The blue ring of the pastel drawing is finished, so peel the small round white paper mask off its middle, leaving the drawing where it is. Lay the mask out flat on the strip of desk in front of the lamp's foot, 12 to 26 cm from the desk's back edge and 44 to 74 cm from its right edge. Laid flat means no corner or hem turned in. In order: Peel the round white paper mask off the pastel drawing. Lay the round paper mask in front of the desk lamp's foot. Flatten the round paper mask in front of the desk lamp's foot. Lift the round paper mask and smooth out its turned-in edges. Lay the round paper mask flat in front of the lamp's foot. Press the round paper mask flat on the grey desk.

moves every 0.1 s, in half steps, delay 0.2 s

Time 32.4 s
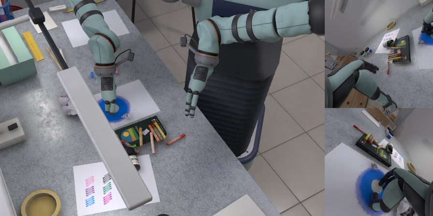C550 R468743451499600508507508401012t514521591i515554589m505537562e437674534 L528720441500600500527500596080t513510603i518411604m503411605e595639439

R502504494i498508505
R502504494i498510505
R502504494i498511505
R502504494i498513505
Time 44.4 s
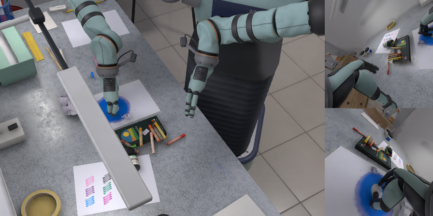C550 R470742449500600505507505400010t514523591i514556592m505536563e437675534 L528720441500600500527500596080t513510603i518411604m503411605e595639439

R504498508496502500500
R502498506
hold
R502498504
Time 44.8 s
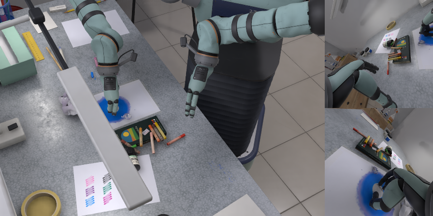C550 R470742450500600503507503400010t514523591i514556592m505536563e437674535 L528720441500600500527500596080t513510603i518411604m503411605e595639439

hold
hold
R502498500498500500500t500502500i500497500
R502498498t501504500i501495500
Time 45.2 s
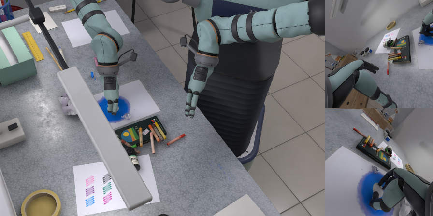C550 R470742450500600503507503400010t514523591i514556592m505536563e437674535 L528720441500600500527500596080t513510603i518411604m503411605e595639439

R502498496t500504500
R502498496i501495500
R502500496t500502500i501495500
R504500496i500495500
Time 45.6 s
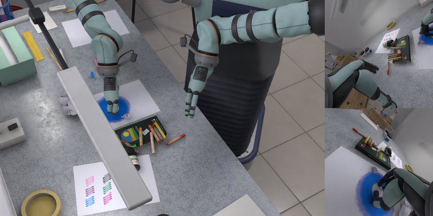C550 R470742449500600503507503400005t515527591i515552592m505536563e437675535 L528720441500600500527500596080t513510603i518411604m503411605e595639439

R504498496t500502499i500495500
R502500496t500503500i500496501
R502500498t500503500i501495500
Rt500504500
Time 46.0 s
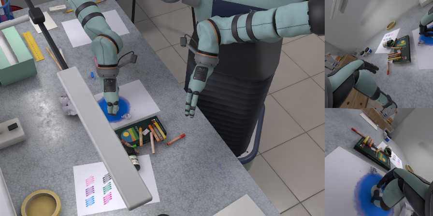C550 R470743448500600503507503400000t515529590i516546591m505536563e437676534 L528720441500600500527500596080t513510603i518411604m503411605e595639439

Rt500504500i501496500
Rt500504500i500501500
R502500504500498500500t500504500
Rt500504500i499501500
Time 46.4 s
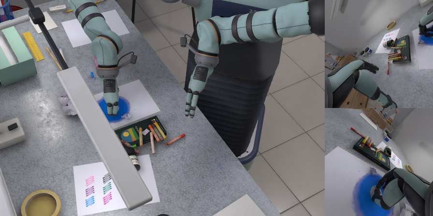C550 R470742448500600502506502400000t515533591i516544592m505536563e437677533 L528720441500600500527500596080t513510603i518411604m503411605e595639439

Rt500504500
Rt500504500
R502500500t501495499i500502500
R502498500t501487500i499508500
Rt500482500i498513500
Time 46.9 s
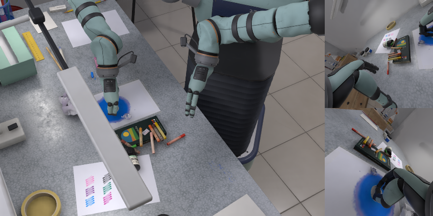C550 R471742448500600502507502400000t514535591i516546592m505536563e437676534 L528720441500600500527500596080t513510603i518411604m503411605e595639439

Rt500483500i498514500
R502494502t500488499i499512500
Rt500497499i499508500
Rt500504500i500500501
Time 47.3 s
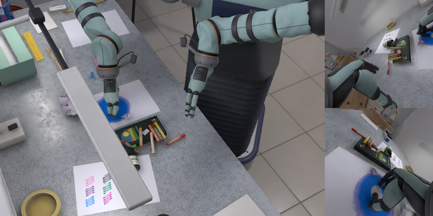C550 R471742448500600503507503400019t515517590i514560591m505537563e437676534 L528720441500600500527500596080t513510603i518411604m503411605e595639439

Rt499506501i500495501
hold
Rt500503500i501496500
Ri500497500
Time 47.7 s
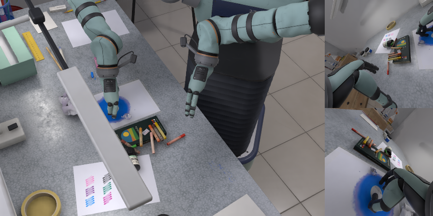C550 R471742448500600502507502400014t514521591i514559592m505536563e437676534 L528720441500600500527500596080t513510603i518411604m503411605e595639439

Ri500499500
hold
R502496500498500500500
R500496496492502500500
R498496494488502500500
